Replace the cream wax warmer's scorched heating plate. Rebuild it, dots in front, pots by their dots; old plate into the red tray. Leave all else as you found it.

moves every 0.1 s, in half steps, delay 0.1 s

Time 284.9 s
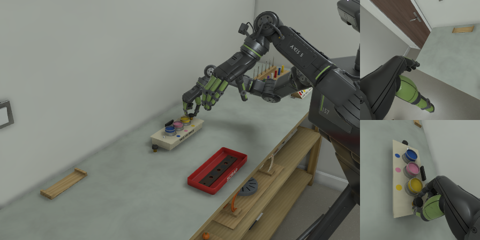C527 R513703659500600500408500462010t516529624i516565625m507543569r490540561l479540555e605669654 L530606490500600500595500533096t515512623i521394624m504394625r487393622l472396602e602590447

Rm500500497r500501497l500500498
R500494500500506500500m500500497l500501498
R500496500500544500500
R500496498502584502500m500501498r499501498e523536477
R500496500502602502500
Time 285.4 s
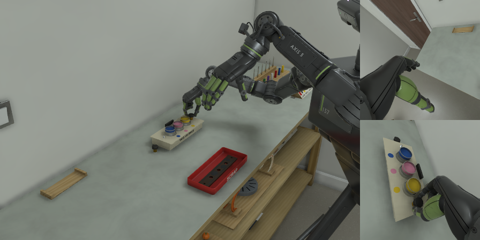C527 R512703659501600500401501483010t515529624i515565625m507543564r490541557l478541552e606671653 L530606490500600500595500533096t515512623i521394624m504394625r487393622l472396602e602590447

R500496500500606502500r500501499l500501499
R500496502500608502500
R500496504502608502500t502513496m500501499r500502499
R500496504502606502500
R502498504502606502500t501510497i501493498r500501500
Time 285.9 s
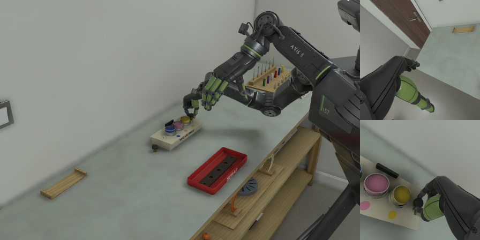C527 R512703659500600500433500574011t514529624i515564625m507545563r490543556l478542551e602681642 L530606490500600500595500533096t515512623i521394624m504394625r487393622l472396602e602590447

R502498504500608500500t500504499i500498499m500499500r500499500
R504498504500592500500t500499500i500502500m500499501
R504496502502518500500t500498500i500503500r500499500
R504496500502438498500
R506498500500400498500i500501500
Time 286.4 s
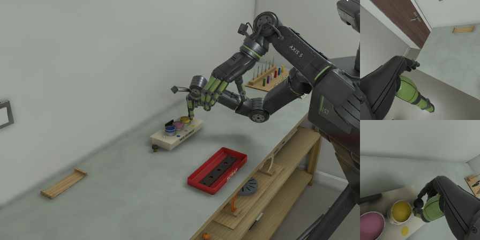C527 R511703659500600500481500598015t514526624i515566625m507544563r490542556l478542551e587682630 L530606490500600500595500533096t515512623i521394624m504394625r487393622l472396602e602590447

R506498498500392498500i500499500
R504496496500392498500i500499500
R502496496500392500500t500501500
R502498496500392500500t500499500i500501500m500499503r500499502l500499502
R504498498500394500500t501503500i500498501m499499511r500498510l501497509
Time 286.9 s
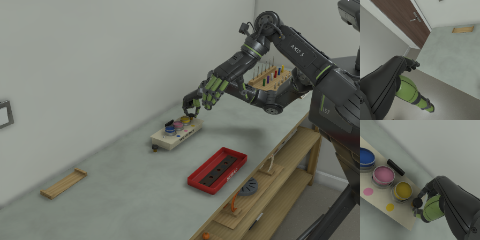C527 R512703659501600501407500538015t514526624i515566625m507544564r490542556l478542551e605680645 L530606491500600500595500533096t515512623i521394624m504394625r487393622l472396602e602590447

R504496498498394500500t501505499i500498500m499500510r500499509l501498508
R504494500498408500500t501510498i501493498m500501504r500500504l501499503
R502494500498482502500t501513497i502488497m500500497r500500497l501500497
R502496498500560502500m500500497r500500497l501500497
R502496498500598502500m500500497r500500497l501500498e511540468
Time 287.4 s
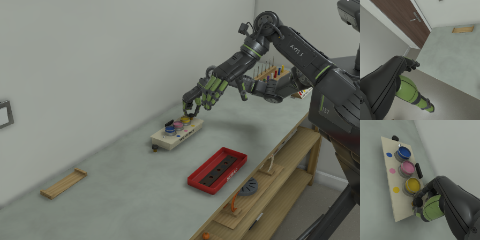C527 R512703659501600500401501484011t515528624i516565625m506543570r490540562l479539556e607670654 L530606491500600500595500533096t515512623i521394624m504394625r487393622l472396602e602590447

R502496500500606504500i501490497m500500497r500500497l500500498
R500498500500606504500m500500497l500500498
R500498502500606502500m500500497r500500497l500500498
R500498502500608500500
R502498502500608500500t502508498i500493498m500500498l500501499
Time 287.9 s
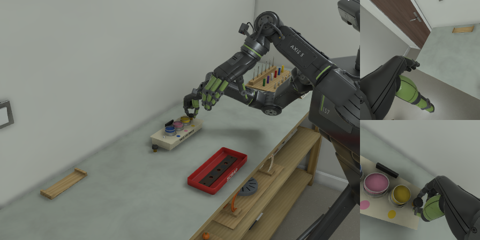C527 R512703659500600500432500574010t514529624i516565625m506544566r491540558l479539553e603680643 L530606490500600500595500533096t515512623i521394624m504394625r487393622l472396602e602590447

R502498504502606500500t501503499i500498499m500500501r500500501l500500501
R502498504502592500500t500499500i500501500
R502498500502518500500t500499500i500503500
R504498500500438498500
R508498500500400498500e578500562
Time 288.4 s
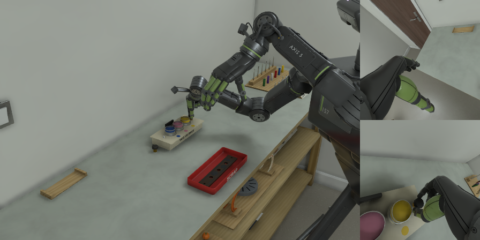C527 R511703659500600500481500598013t514527624i516567625m506544567r491540559l479539554e587681631 L530606490500600500595500533096t515512623i521394624m504394625r487393622l472396602e602590447

R506496500500394498500i501500500
R504496498500392498500i500499500
R500496496500392500500
R500496496500392500500t500499500i499500500m500500502r500500501l500500501
R502496498498392500500t501504500i499498500m500500508r499500507l500500506
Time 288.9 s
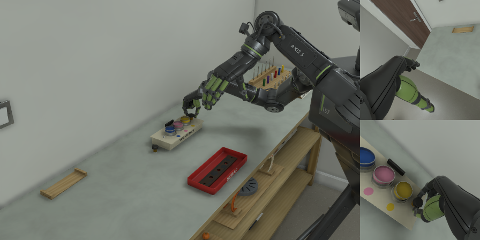C527 R512703659501600501407500538014t514526624i516567625m506544567r491540559l479539554e606678646 L530606491500600500595500533096t515512623i521394624m504394625r487393622l472396602e602590447

R504494500498394500500m500500507
R504494502498402500500i500497500
R502494502498438502500t500501500i500499500
Rt499506499i501494499m500500499r500501499l500500499
R502496498500496502500t500511497i502489497m500500497r500500497l501500497
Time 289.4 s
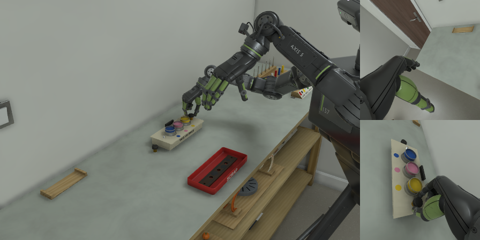C527 R512703659500600500407500462012t516528625i515567625m506543574r490540566l478539560e606667656 L530606491500600500595500533096t515512623i521394624m504394625r487393622l472396602e602590447

Rt500513496i502489497
Rt499512497m500500497r500500497l501501497
Rm500500497r500500497l501500497
Rm500500497
R502494498t499507498i500494499m500500497r500500497l500500498
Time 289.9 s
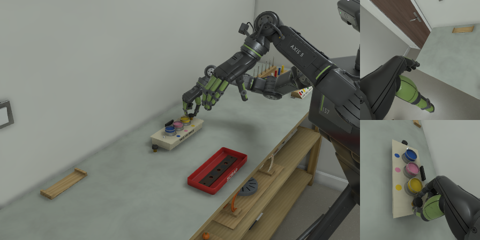C527 R512703659499600500407499462010t515529624i516565625m507544569r490540561l479540555e606667656 L530606490500600500595500533096t515512623i521394624m504394625r487393622l472396602e602590447

R502494496t499506498i500495499m500500497l500500498
Rr500501498l500501498
Rm500501498
Rt500507499r500502499
hold
R502496498500512500500t500510498i501492498
R502496498500536500500t500509498i501494499r500501499l500501499
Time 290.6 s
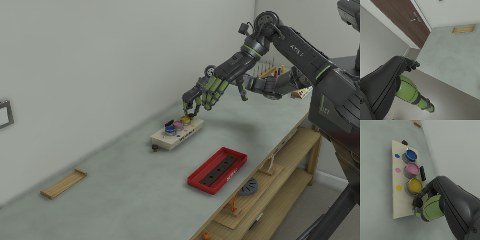C527 R512703659499600500407499462012t515528625i515565625m507545565r490542558l479541553e606667656 L530606491500600500595500533096t515512623i521394624m504394625r487393622l472396602e602590447

R502496498500554500500m500500499e516524486
R502496498500558502500t502509498
R500496498500558502500t503510497i501492497m500500499r499500499
R500496498500558500500i501493498
R500496498500558500500t504511497i501491497m500500499r500501499l500500499
